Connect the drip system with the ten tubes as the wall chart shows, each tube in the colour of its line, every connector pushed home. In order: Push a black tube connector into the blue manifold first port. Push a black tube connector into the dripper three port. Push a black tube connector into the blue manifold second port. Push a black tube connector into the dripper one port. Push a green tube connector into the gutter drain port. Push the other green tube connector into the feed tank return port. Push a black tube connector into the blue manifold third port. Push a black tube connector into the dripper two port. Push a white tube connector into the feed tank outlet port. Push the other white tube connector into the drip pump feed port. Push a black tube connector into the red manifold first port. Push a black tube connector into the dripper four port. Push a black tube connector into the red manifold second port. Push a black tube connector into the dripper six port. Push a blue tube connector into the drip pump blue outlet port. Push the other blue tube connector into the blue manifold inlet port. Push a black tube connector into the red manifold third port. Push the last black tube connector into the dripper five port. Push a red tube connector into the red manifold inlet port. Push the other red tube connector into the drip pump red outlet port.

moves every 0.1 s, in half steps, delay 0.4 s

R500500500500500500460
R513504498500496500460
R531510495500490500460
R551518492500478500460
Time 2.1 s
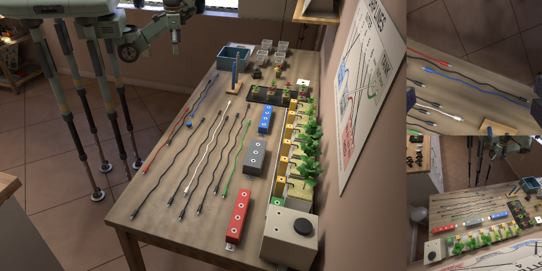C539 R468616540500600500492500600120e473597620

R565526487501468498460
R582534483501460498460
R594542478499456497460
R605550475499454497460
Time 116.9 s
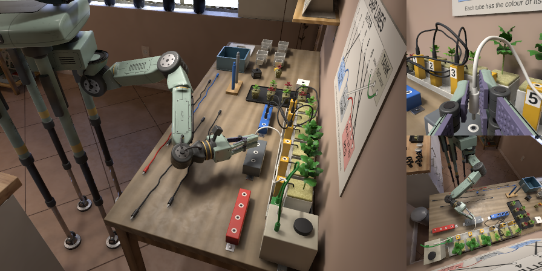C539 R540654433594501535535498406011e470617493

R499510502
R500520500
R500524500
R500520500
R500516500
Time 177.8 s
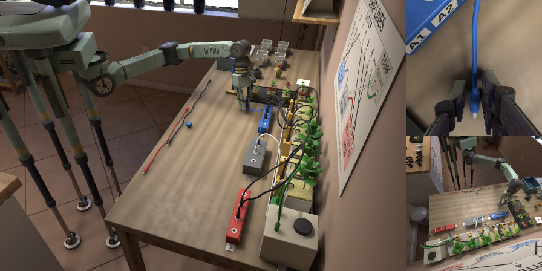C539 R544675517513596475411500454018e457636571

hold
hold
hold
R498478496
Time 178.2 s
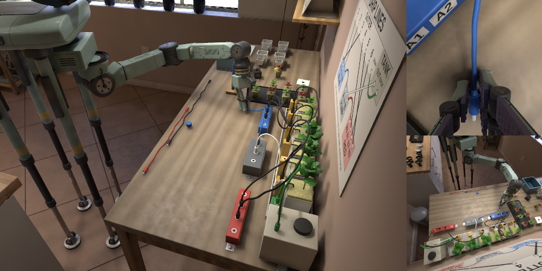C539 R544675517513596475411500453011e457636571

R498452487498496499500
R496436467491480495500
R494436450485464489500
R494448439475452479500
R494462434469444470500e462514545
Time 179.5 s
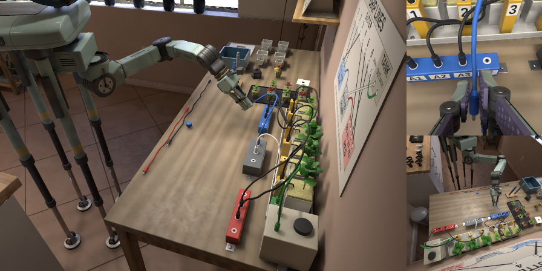C539 R542656491570567476467501406010e449633579

R517502471509440452500e562440349
R523500481512442459500e548442338
R537502496513450470500e530462360
R548506509510460483500e515476395
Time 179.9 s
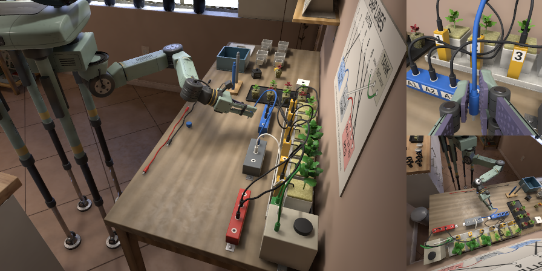C539 R544655478593535511512499401010e463635563

R548508521504478493500e504478438
R538504522e496474479
R520502516
R508502507
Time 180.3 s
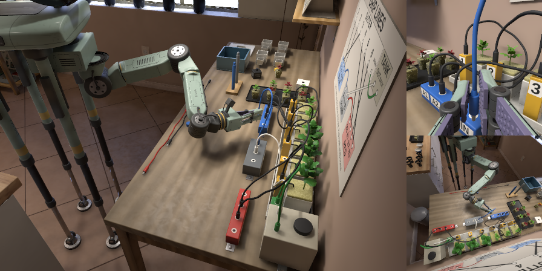C539 R551656475587507548548498412010e473625531

hold
R499500502500498500500
R499500502
hold
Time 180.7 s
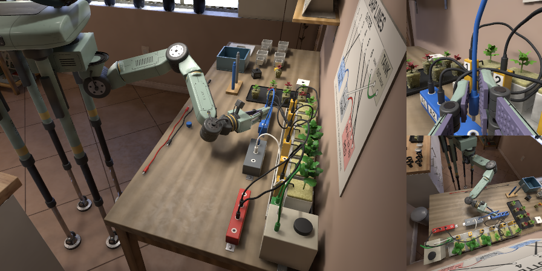C539 R557656478585505553553498415010e473621524

hold
R500510500e500498496
R500518500e500496493
R501522498e500496488
R500520500e501498487
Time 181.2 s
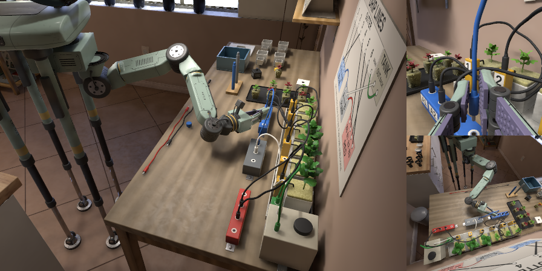C539 R557657479584505554554498416010e473621523

R500516500
R500514500
R500514500
R500514500
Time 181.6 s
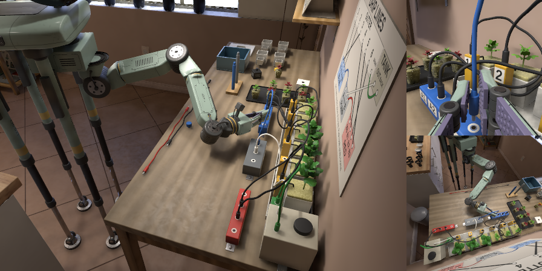C539 R557659478584505553554498416010e473621522

R500518500e501504494
R500524500e500498488
R500526500e500498488
R500530500e501502491
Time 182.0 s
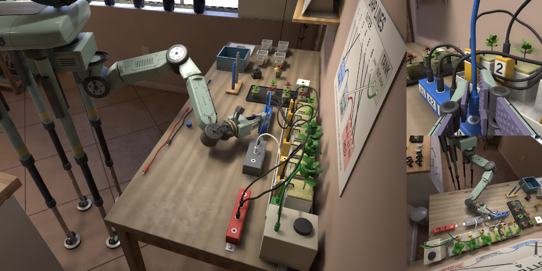C539 R558663478584505554554498416010e474621521

R500528500e500502496
hold
hold
hold
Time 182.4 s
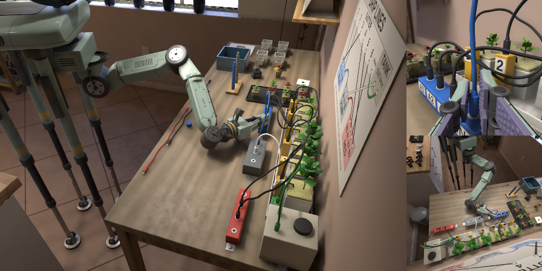C539 R557664478584503554554497416010e473621519

R500512500
R500502500499500506510
R500500500
hold
hold
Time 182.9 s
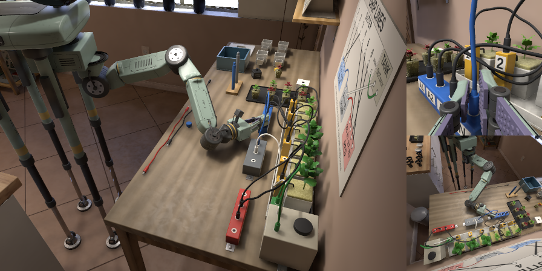C539 R557665478584503554554497416010e473621518

R498500499
R486498492499502502500
R471496483497506505500
R452494475492514514500
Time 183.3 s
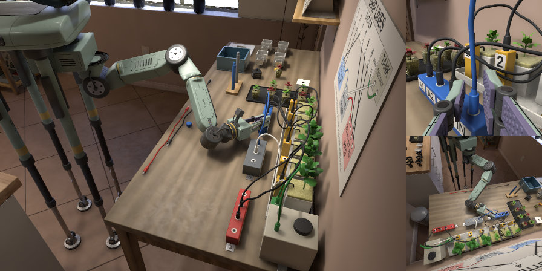C539 R557666478584505554554498416021e473620518

R437494468488518525500
R417488468478512543500
R400484470470500556500
R384480472465490565500e483470534
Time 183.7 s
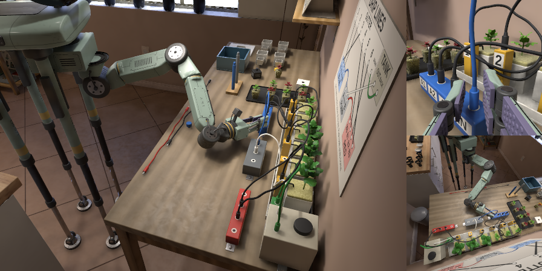C539 R554665476585507552552498415021e473618519

R372476477464480567500
R367478483464470562500
R362486487461462559500
R363494490460460553500e496502523
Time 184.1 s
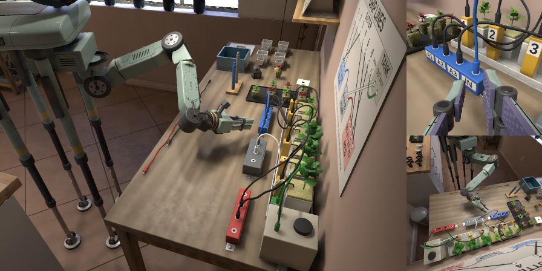C539 R537663470582539541545498411021e469610529

R363502492459462548500e490498538
R366508492453460545500e493526560
R374516494449456544500e487534578
R396522495455452534500e475516578
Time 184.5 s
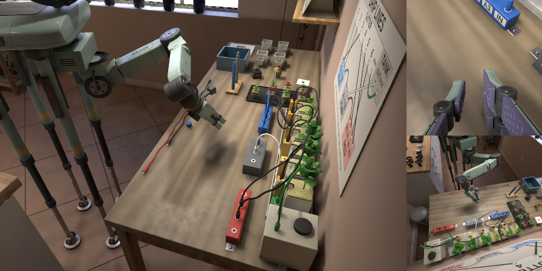C539 R508658466547581536563498422021e468609534

R415524495466452522500
R442534496481464512500
R466540499493478505500
R484530500498488503500
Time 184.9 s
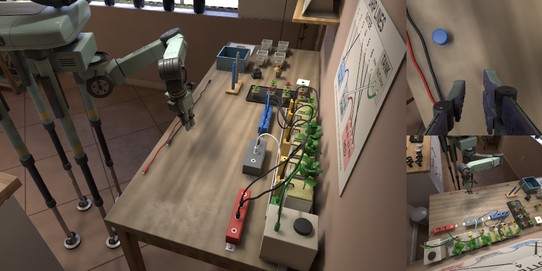C539 R482659464514598516580498440021e465612546

hold
hold
hold
R504514498501500498496
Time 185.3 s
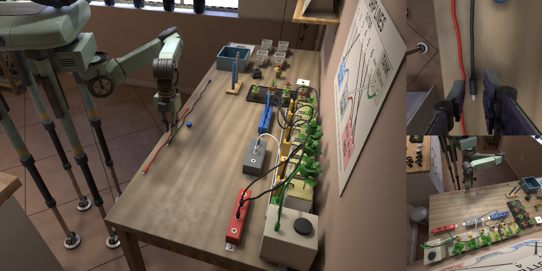C539 R466667464500600497595499468021e462614555

R505526496503498499500
R504532498
R503530499
R500524500501500498500
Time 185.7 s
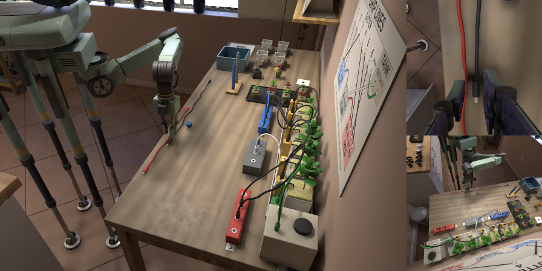C539 R465668464499600497595500470021e462615556

R500514500501500498483
R498506499
R500506500
hold
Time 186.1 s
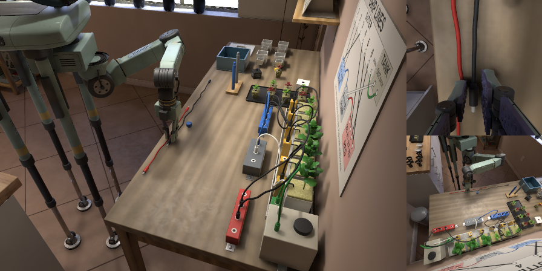C539 R466674463499600498596500471017e463617555

hold
hold
hold
hold
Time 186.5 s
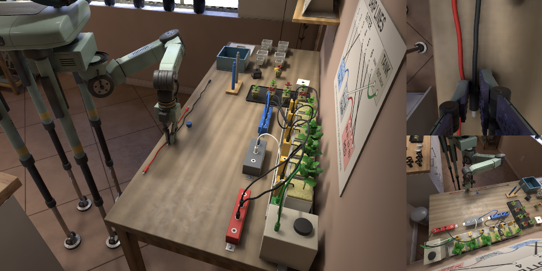C539 R466676463500600499596500471011e463617554

R502484492
R505462480500502500500e506486478
R512446456505508499500e517474443
R518446434515518495500e524460403
R524454407529528487500e523448352
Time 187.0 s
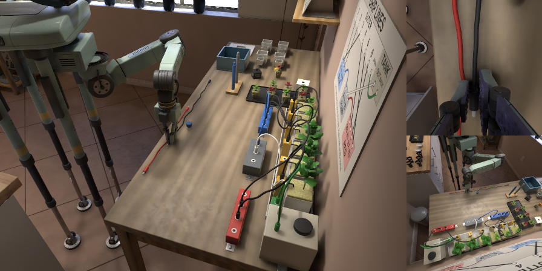C539 R466675463499600499596500471011e463617554

R530464388540536479500e512448313
R533470376544540472500e492458294
R536474370544540468500
R539482372542538464500
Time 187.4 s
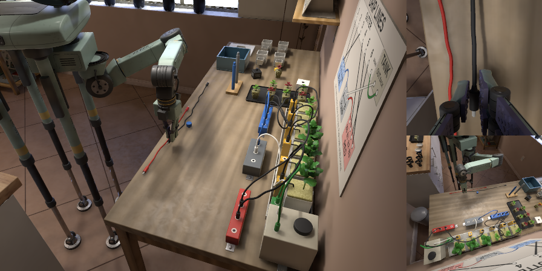C539 R469664452502600506592500462011e466611542

R542486372539538460500
R543490370537540457500
R546492369532540454500
R549494371529542450500
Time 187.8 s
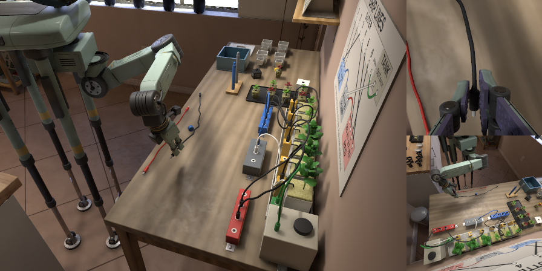C539 R475659428522592532580501440011e465603499

R554496372529544445500
R556498380525546441500
R559498386522548439500
R564500394516550440500e481560466
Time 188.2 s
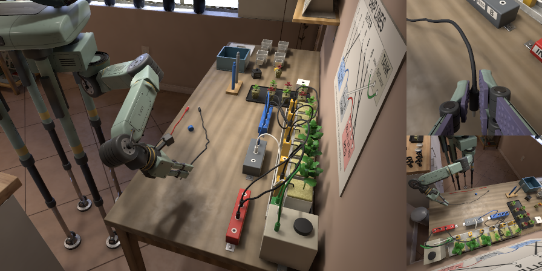C539 R484656401557570544561500421011e451607464

R568504407512548447500e501556487
R571508433507538465500
R571510453503526483500
R562510476501514494500
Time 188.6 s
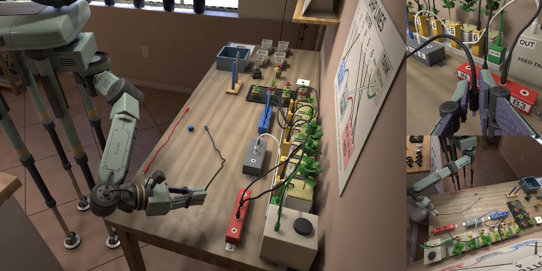C539 R498655371593525527529498404011e436619444

R548512493
R530508501
R511504502
hold
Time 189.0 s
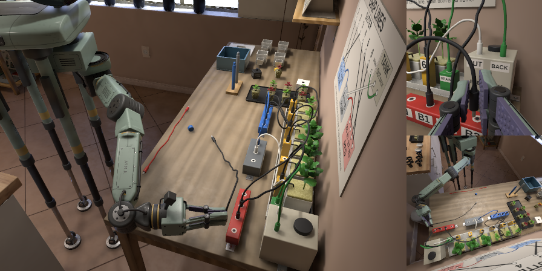C539 R512656358600503506506498400011e435630441

hold
hold
hold
R502502501
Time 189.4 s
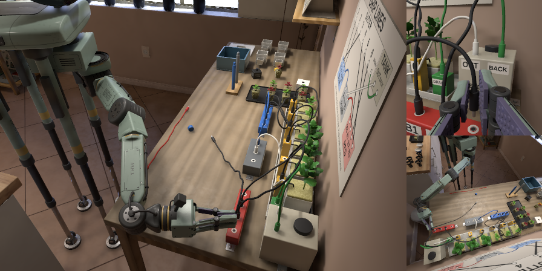C539 R517657358600503504504498400011e435634440

hold
hold
hold
hold
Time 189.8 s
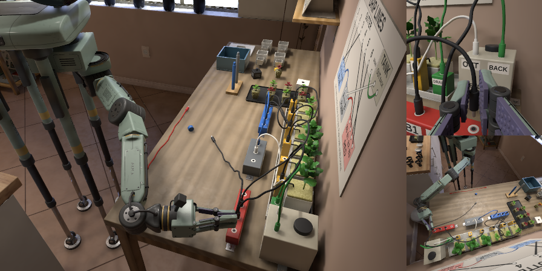C539 R517657358600503504504498400011e435634441

hold
hold
R500508500
R498516499
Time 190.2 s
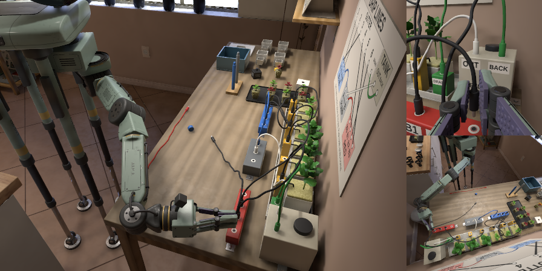C539 R517658358600503504504498400011e436634441

R499520497
R501518498
R500514500
R499514502
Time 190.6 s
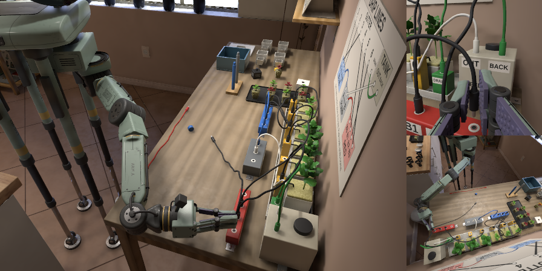C539 R517659358600503504504498400011e435635441

R499514502
R500514500
R500518500
R500524500
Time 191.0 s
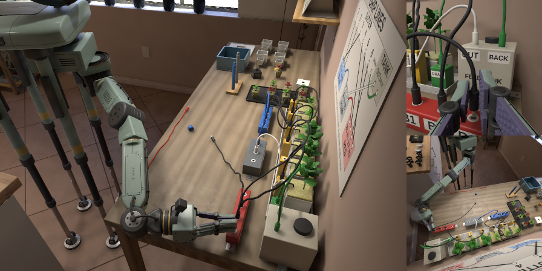C539 R517662358600503504504498400011e435637440

R500526500
R501532498
hold
R500522500
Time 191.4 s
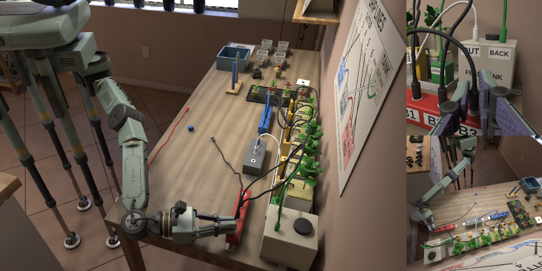C539 R517664358600502504504498400011e434639440

hold
hold
hold
hold
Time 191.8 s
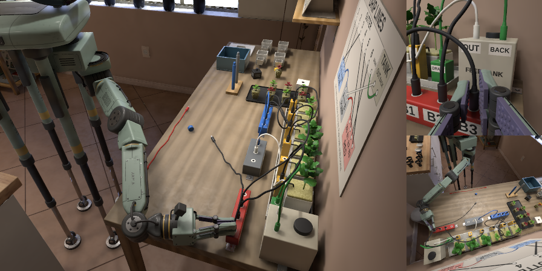C539 R517666358600501505505497400011e434641439

hold
hold
hold
hold
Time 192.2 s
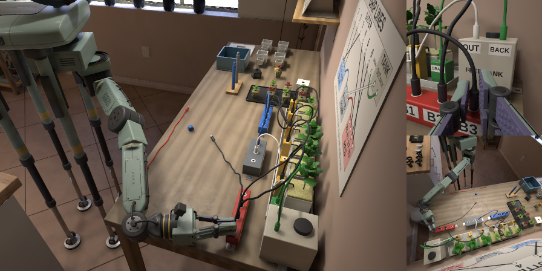C539 R517666358600501504504497400010e434641439

R500512500
R500502500501500505510
hold
R500500500
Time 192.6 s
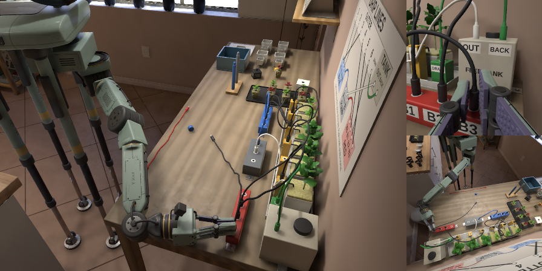C539 R517666358600501504504497400010e434641439

hold
R498498499
R484496500
R468490503499500502500
